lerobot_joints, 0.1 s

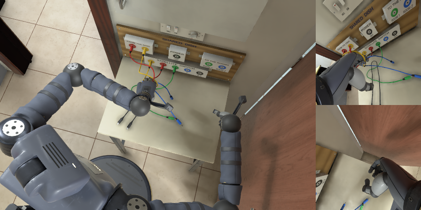R joints 50 53 -49 93 62 -78 116, 599 -294 145, 22 66 -72, 26 -75 -61, 11, tips 18 29 106, 18 65 108, 6 44 74, -10 41 66, -22 40 59. L joints 66 10 -78 106 29 -115 101, 498 -10 187, 5 1 -100, -91 -40 -5, 75, tips 5 -9 124, 21 -99 125, 4 -98 125, -12 -99 121, -27 -96 107. Torso joints 701. Base. Camera 149 -267 1368, 26 17 -95, 54 -84 0
{"right_j1.pos": 49.5, "right_j2.pos": 53.4, "right_j3.pos": -49.4, "right_j4.pos": 92.7, "right_j5.pos": 61.6, "right_j6.pos": -77.8, "right_j7.pos": 116.3, "right_grip.pos": 11, "right_thumb_x.pos": 17.7, "right_thumb_y.pos": 28.9, "right_thumb_z.pos": 106.4, "right_index_x.pos": 17.6, "right_index_y.pos": 65.4, "right_index_z.pos": 107.6, "right_middle_x.pos": 6.0, "right_middle_y.pos": 43.9, "right_middle_z.pos": 74.1, "right_ring_x.pos": -10.4, "right_ring_y.pos": 40.6, "right_ring_z.pos": 65.9, "right_little_x.pos": -21.6, "right_little_y.pos": 39.5, "right_little_z.pos": 59.1, "left_j1.pos": 66.2, "left_j2.pos": 10.2, "left_j3.pos": -77.6, "left_j4.pos": 105.9, "left_j5.pos": 28.8, "left_j6.pos": -115.2, "left_j7.pos": 100.9, "left_grip.pos": 78, "left_thumb_x.pos": 4.7, "left_thumb_y.pos": -8.8, "left_thumb_z.pos": 123.8, "left_index_x.pos": 21.5, "left_index_y.pos": -98.6, "left_index_z.pos": 125.4, "left_middle_x.pos": 4.0, "left_middle_y.pos": -98.0, "left_middle_z.pos": 125.3, "left_ring_x.pos": -12.2, "left_ring_y.pos": -98.5, "left_ring_z.pos": 121.3, "left_little_x.pos": -26.9, "left_little_y.pos": -95.8, "left_little_z.pos": 106.5, "t1.pos": 701.0, "forward.pos": 0.0, "left.pos": 0.0, "turn_left.pos": 0.0}

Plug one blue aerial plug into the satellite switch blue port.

{"right_j1.pos": 49.5, "right_j2.pos": 53.3, "right_j3.pos": -49.4, "right_j4.pos": 92.7, "right_j5.pos": 61.5, "right_j6.pos": -77.8, "right_j7.pos": 116.3, "right_grip.pos": 12, "right_thumb_x.pos": 18.4, "right_thumb_y.pos": 28.4, "right_thumb_z.pos": 106.8, "right_index_x.pos": 17.5, "right_index_y.pos": 65.8, "right_index_z.pos": 107.5, "right_middle_x.pos": 5.9, "right_middle_y.pos": 43.9, "right_middle_z.pos": 74.1, "right_ring_x.pos": -10.4, "right_ring_y.pos": 40.6, "right_ring_z.pos": 65.6, "right_little_x.pos": -21.4, "right_little_y.pos": 39.5, "right_little_z.pos": 59.1, "left_j1.pos": 67.3, "left_j2.pos": 10.2, "left_j3.pos": -78.4, "left_j4.pos": 105.9, "left_j5.pos": 30.2, "left_j6.pos": -114.9, "left_j7.pos": 101.9, "left_grip.pos": 77, "left_thumb_x.pos": 4.8, "left_thumb_y.pos": -8.9, "left_thumb_z.pos": 123.8, "left_index_x.pos": 21.4, "left_index_y.pos": -98.2, "left_index_z.pos": 125.4, "left_middle_x.pos": 4.1, "left_middle_y.pos": -98.7, "left_middle_z.pos": 124.8, "left_ring_x.pos": -12.2, "left_ring_y.pos": -98.7, "left_ring_z.pos": 121.3, "left_little_x.pos": -27.4, "left_little_y.pos": -99.3, "left_little_z.pos": 104.7, "t1.pos": 701.8, "forward.pos": 0.0, "left.pos": 0.0, "turn_left.pos": 0.0}
